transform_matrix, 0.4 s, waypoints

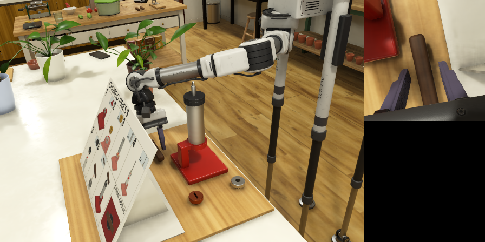R 796 223 41, -5 37 -93, 99 13 0, 44. Base. Camera 912 1082 648, -21 -83 -51, -96 28 -7
matrix: -0.116 0.992 -0.049 0.796 0.921 0.126 0.368 0.223 0.371 -0.003 -0.929 0.041; gripper: 0.044
base: 0.000 0.000 0.000

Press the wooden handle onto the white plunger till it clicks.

matrix: -0.113 0.993 -0.045 0.797 0.921 0.121 0.371 0.223 0.374 0.001 -0.927 0.036
